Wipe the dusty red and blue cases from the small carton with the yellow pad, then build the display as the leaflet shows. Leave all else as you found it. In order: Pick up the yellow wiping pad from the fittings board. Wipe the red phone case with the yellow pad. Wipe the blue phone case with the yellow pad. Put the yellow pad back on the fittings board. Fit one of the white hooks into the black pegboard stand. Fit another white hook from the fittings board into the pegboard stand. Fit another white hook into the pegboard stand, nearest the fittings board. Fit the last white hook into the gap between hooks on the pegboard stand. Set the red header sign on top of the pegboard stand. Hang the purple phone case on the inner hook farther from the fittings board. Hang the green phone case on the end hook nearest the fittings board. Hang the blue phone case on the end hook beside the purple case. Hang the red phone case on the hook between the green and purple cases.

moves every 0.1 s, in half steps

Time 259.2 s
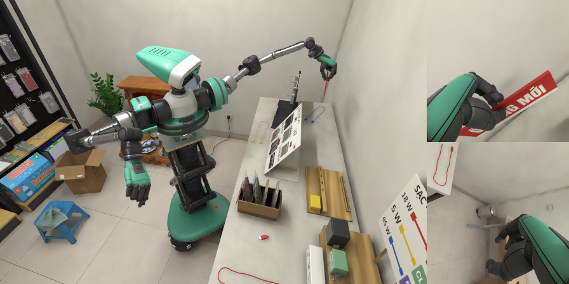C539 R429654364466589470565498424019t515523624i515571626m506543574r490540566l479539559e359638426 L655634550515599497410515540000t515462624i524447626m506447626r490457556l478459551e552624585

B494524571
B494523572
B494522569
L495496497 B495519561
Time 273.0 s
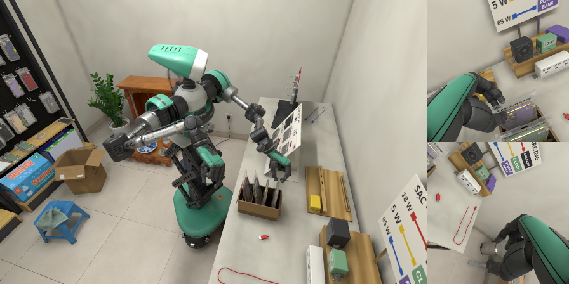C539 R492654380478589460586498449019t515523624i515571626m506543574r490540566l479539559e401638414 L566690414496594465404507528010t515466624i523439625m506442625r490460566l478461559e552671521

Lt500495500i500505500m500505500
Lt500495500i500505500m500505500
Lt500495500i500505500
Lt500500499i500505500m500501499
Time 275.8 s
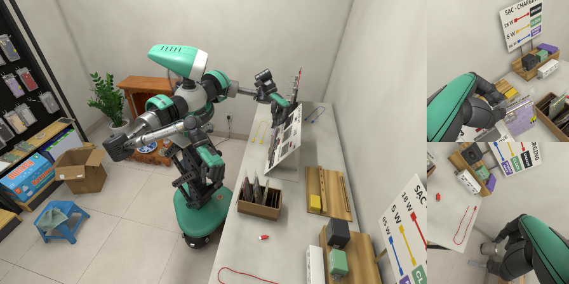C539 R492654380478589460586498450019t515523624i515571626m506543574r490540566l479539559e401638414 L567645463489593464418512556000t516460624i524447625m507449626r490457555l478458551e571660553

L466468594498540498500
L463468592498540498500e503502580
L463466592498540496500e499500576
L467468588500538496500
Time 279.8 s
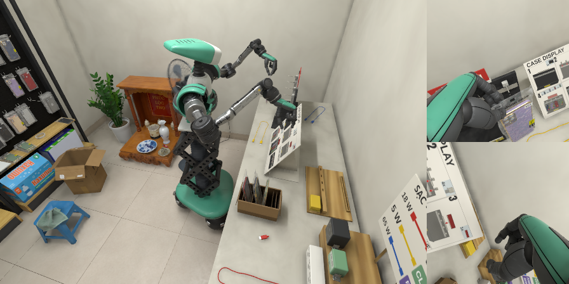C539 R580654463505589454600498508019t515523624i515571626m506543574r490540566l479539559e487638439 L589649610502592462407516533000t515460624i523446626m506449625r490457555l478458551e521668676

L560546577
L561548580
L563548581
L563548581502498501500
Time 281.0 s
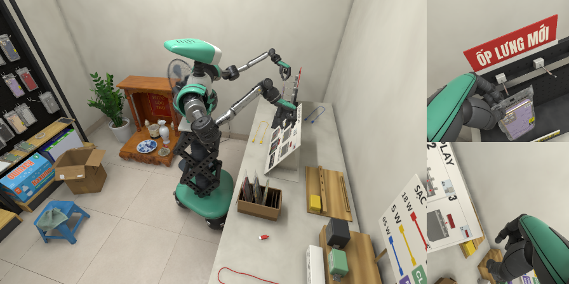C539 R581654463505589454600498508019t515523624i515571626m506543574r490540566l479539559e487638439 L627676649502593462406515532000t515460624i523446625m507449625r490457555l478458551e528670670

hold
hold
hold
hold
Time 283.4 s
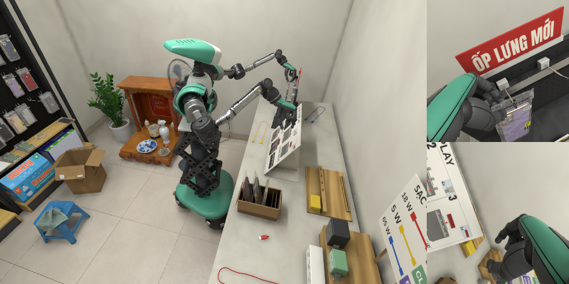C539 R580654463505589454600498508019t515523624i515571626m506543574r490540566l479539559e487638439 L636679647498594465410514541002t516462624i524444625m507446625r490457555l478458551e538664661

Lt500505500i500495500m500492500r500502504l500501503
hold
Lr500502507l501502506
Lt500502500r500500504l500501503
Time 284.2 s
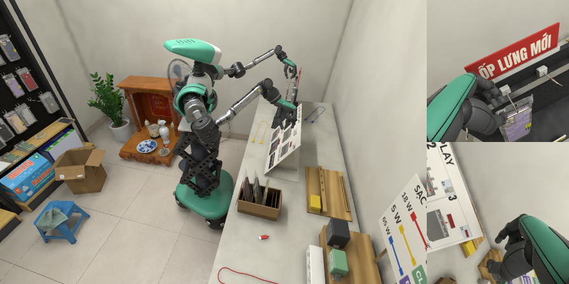C539 R581654463505589454600498508019t515523624i515571626m506543574r490540566l479539559e487638439 L633670648498594465410514541014t515468624i524439625m507438625r490459564l478460558e538662661

L449456499499496502500l501500501
L445458468499490502500r500501501
L446460439499486502500
L448458421499484502500l500501501
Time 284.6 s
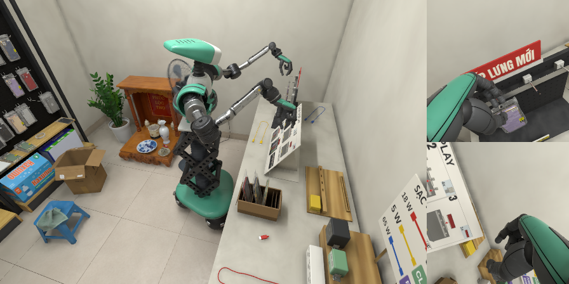C539 R580654463505589454600498508019t515523624i515571626m506543574r490540566l479539559e487638439 L622662640500593464407513534014t515468624i524439625m507438625r490460566l479460559e531667668

L451458416499484502500
L451460416499484502500e485502512
L452460418499482502500
L452460418499482502500
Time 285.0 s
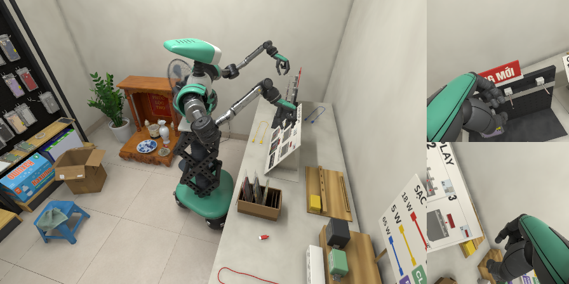C539 R580654463505589454600498508019t515523624i515571626m506543574r490540566l479539559e487638439 L611654622504593464403512522014t515468624i524439625m507438625r490460566l478461560e527668671

L462468436499488502500
L481484467499494502500
hold
hold
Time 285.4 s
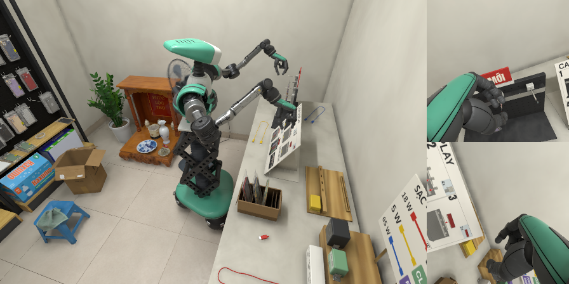C539 R580654463505589454600498508019t515523624i515571626m506543574r490540566l479539559e487638439 L607651616505593464402512517014t515468624i524439625m507438625r490460566l478461560e528667670

hold
hold
L500498500
hold
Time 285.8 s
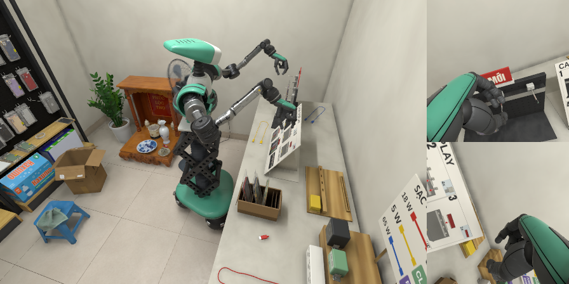C539 R580654463505589454600498508019t515523624i515571626m506543574r490540566l479539559e487638439 L608651616505593464402512518014t515468624i524439625m507438625r490460566l478461560e529667670

hold
B500499499
B497496492
B493490480
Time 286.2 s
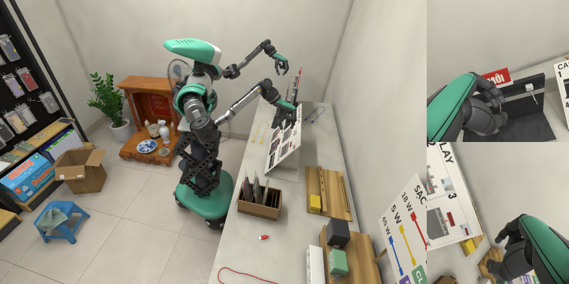C539 R579654461504589454600499507019t515523624i515571626m506543574r490540566l479539559e485638438 L608651614504593464403511519014t515468624i524439625m507438625r490460566l478461560e529667669

B488483467
B483477456
B479471446
B476467437
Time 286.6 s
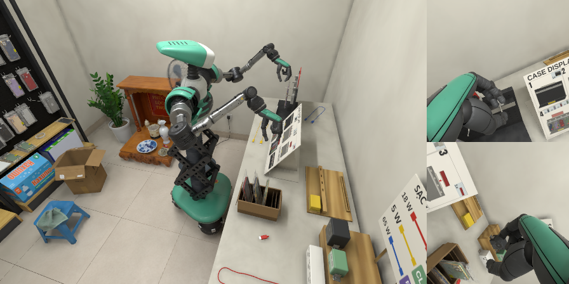C539 R554654437498589454600499493019t515523624i515571626m506543574r490540566l479539559e462638429 L604651584499593464406511532014t515468624i524439625m507438625r490460566l478461560e533667653

B473464430
B471462425
B469461422
B469461421
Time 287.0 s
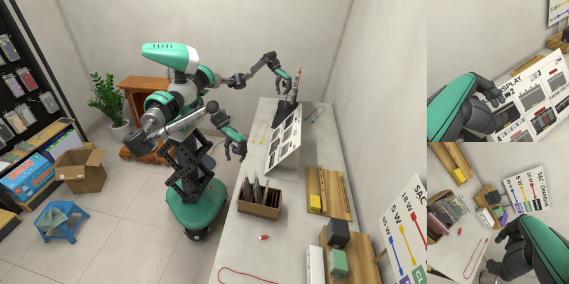C539 R516654410490589455597498474019t515523624i515571626m506543574r490540566l479539559e419638420 L593651545492593465414511550014t515468624i524439625m507438625r490460566l478461560e536667623

B470461422
B472462426
B474465433
B477470440
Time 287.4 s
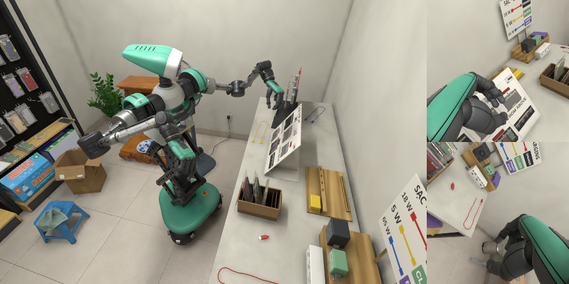C539 R461654388480589459588498452019t515523624i515571626m506543574r490540566l479539559e374638420 L568650501484593468428511569014t515468624i524439625m507438625r490460566l478461560e533667593

B481474449
B485480460
B490485473
B495492485
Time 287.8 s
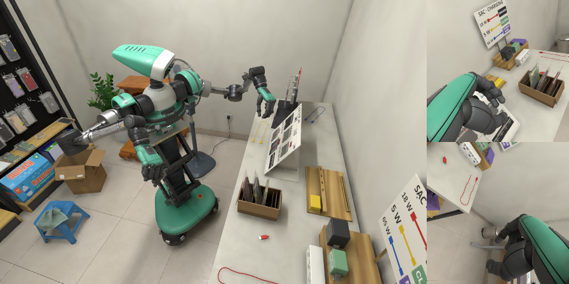C539 R435654383476589461582498443019t515523624i515571626m506543574r490540566l479539559e350638424 L554650484481593470436512576014t515468624i524439625m507438625r490460566l478461560e528667577

hold
hold
hold
hold
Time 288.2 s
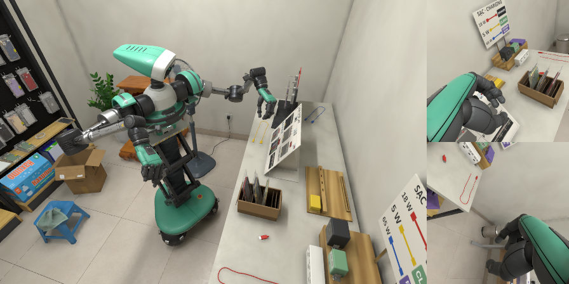C539 R436654383475589462582498443019t515523624i515571626m506543574r490540566l479539559e348638425 L555651484481593469436511576014t515468624i524439625m507438625r490460566l478461560e528667576

hold
hold
hold
hold
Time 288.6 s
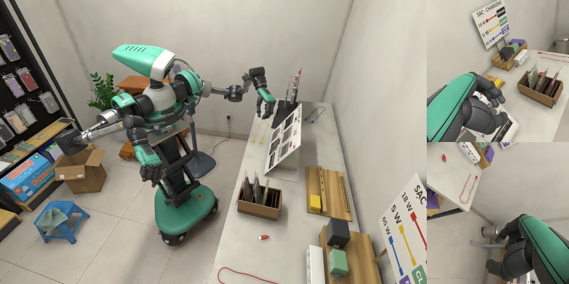C539 R435654383475589462582498443019t515523624i515571626m506543574r490540566l479539559e348638425 L554650484481593469436512576014t515468624i524439625m507438625r490460566l478461560e528667576

hold
hold
hold
hold
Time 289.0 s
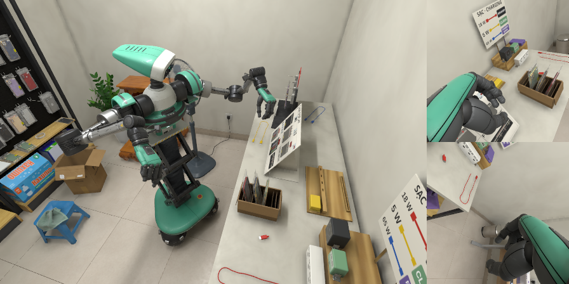C539 R436654383475589462582498443019t515523624i515571626m506543574r490540566l479539559e348638425 L554651484481593469436512576014t515468624i524439625m507438625r490460566l478461560e528667576

hold
L500518460500490500500t500504500i500496500m500496500
L500536417502478502500
L499544393502474502500
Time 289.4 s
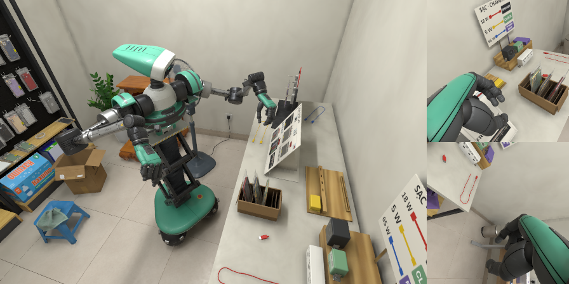C539 R436653384475589461582498443019t515523624i515571626m506543574r490540566l479539559e348638425 L554655473482593469429510570021t515471624i524435625m507435625r490460566l478461560e528668570

L501542391502472500500
L499542393500472500500
L500542397500472500500
L500544397500472500500
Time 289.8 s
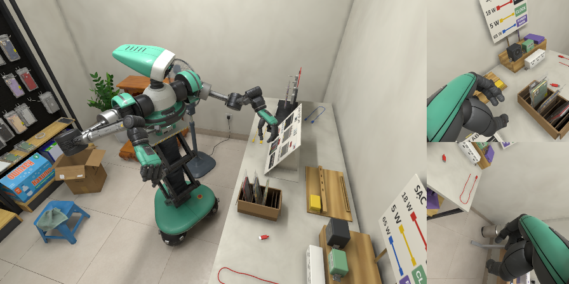C539 R436654383475589462582498443019t515523624i515571626m506543574r490540566l479539559e348638425 L555663453487593467418509557022t515472624i524435625m507435625r490460566l478461560e526669553

L499544395500472500500
L499544393502472500500
L499544395502472500500
L499542395500472500500
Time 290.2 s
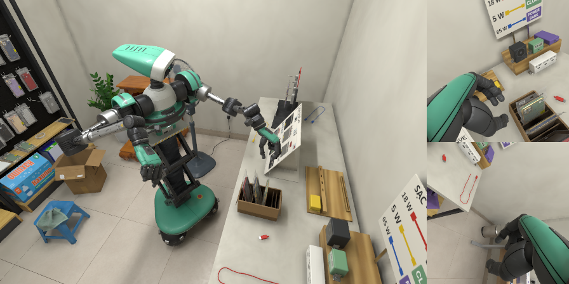C539 R436654383475589462582498443019t515523624i515571626m506543574r490540566l479539559e348638425 L555673429493594466408506538022t515472624i524435625m507435625r490460566l478461560e520667534

L500540401500474500500
L499524437500482498500
L499508478
hold
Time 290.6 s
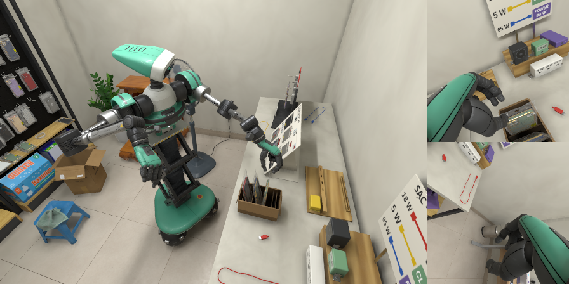C539 R435654383475589462582498443019t515523624i515571626m506543574r490540566l479539559e348638425 L555677418496594466404507528022t515472624i524435625m507435625r490460566l478461560e512663521

hold
L500500502500500500500
hold
L500500498
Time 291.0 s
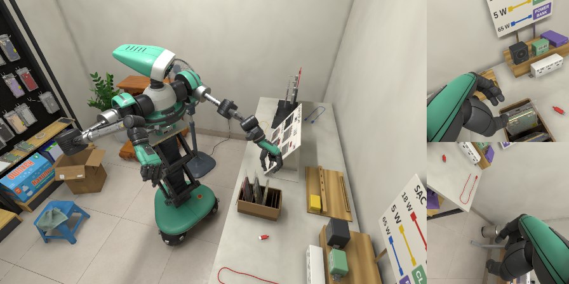C539 R436654383475589462582498443019t515523624i515571626m506543574r490540566l479539559e348638425 L555678418496594465404507528022t515472624i524435625m507435625r490460566l478461560e512663521

hold
hold
hold
hold
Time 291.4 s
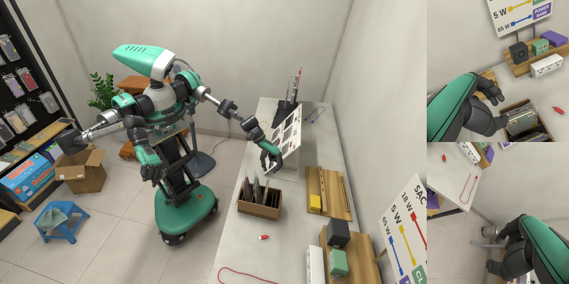C539 R436654383475589462582498443019t515523624i515571626m506543574r490540566l479539559e348638425 L555678418496594465404507528022t515472624i524435625m507435625r490460566l478461560e512663521

hold
hold
hold
hold
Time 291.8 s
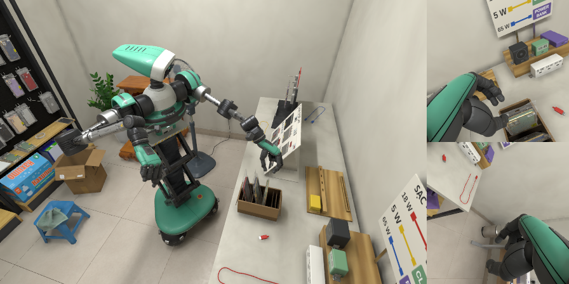C539 R436654383475589462582498443019t515523624i515571626m506543574r490540566l479539559e348638425 L555678418497594465404507528022t515472624i524435625m507435625r490460566l478461560e512663521

hold
hold
hold
L498524498
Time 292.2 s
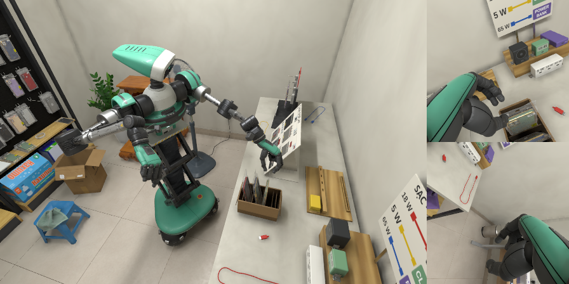C539 R436654383475589462582498443019t515523624i515571626m506543574r490540566l479539559e348638425 L555678418497594465404507528022t515472624i524435625m507435625r490460566l478461560e512663521

L496548499
L496558499500500498500
L500550500
L500532500
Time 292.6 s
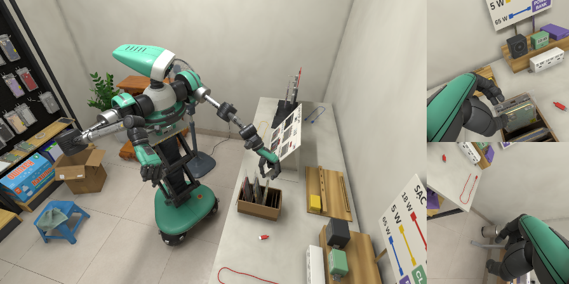C539 R436654383475589462582498443019t515523624i515571626m506543574r490540566l479539559e348638425 L555689418497594465404508528022t515472624i524435625m507435625r490460566l478461560e512668522

hold
hold
Lt500498500i500501500m500503500
Lt500495500i500503500m500505500
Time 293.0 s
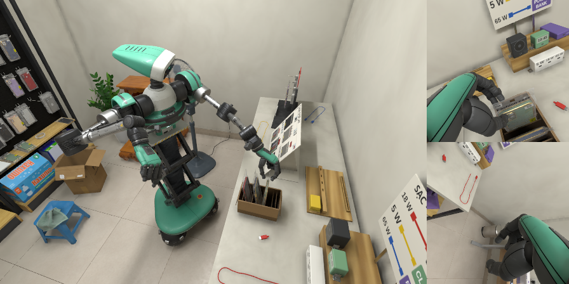C539 R436654383475589462582498443019t515523624i515571626m506543574r490540566l479539559e348638425 L554690417497594465404508528020t515471624i524435625m507436625r490460566l478461560e511669522

Lm500505500
Lt500496500i500503500m500505500
Lt500496500i500503500m500505500
Li500503500m500505500
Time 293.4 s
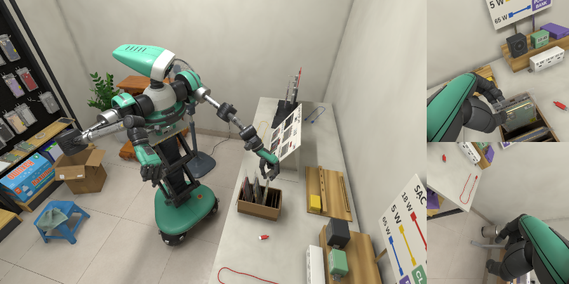C539 R436654383475589462582498443019t515523624i515571626m506543574r490540566l479539559e348638425 L555690417497594465404508528010t515466624i524439625m507442625r490460566l478461560e511669522

Lt500496500i500503500m500505500
Lt500496500i500503500m500505500
Lt500496500i500503500m500505500
Lt499496500i500504500
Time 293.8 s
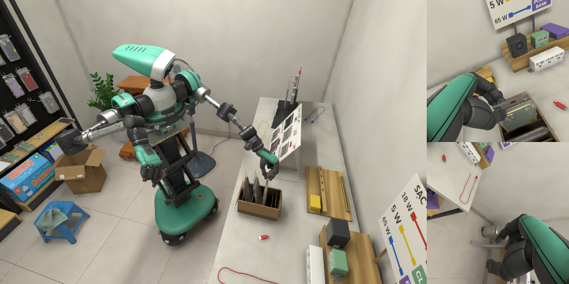C539 R436654383475589462582498443019t515523624i515571626m506543574r490540566l479539559e348638425 L554689417497594465404508528002t515462625i524443625m507447626r490460566l478461560e511669522

Lt499501500m500500499
Li500504500
Li500504500
Li500504500
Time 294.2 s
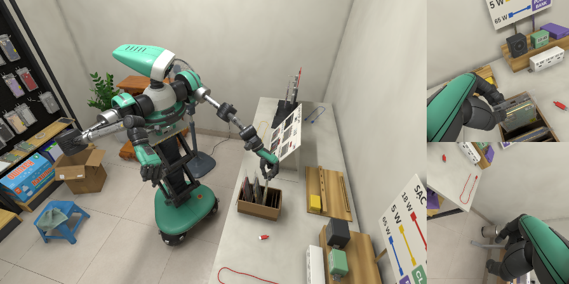C539 R436654383475589462582498443019t515523624i515571626m506543574r490540566l479539559e348638425 L555690417497594465404508528001t515463625i524447625m507447625r490460566l478461560e511669522

Lt501494498i499500499m499503499
Lt501488496i499501498m499505498r500500497l501499498
Lt501485495i499503498m499506497
Lt501488496i499505498r500500497l501500497
Lr500500497l500500498
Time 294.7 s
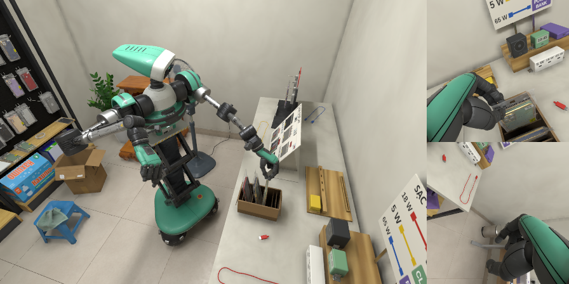C539 R436654383475589462582498443019t515523624i515571626m506543574r490540566l479539559e348638425 L555690417497594465404508528000t515460624i523447624m506448625r490460563l479460557e511669522

Lm500506497r500500497l500500498
Lr500500497l500500498
L500492502
L500454500r500499497l501499498e508474497
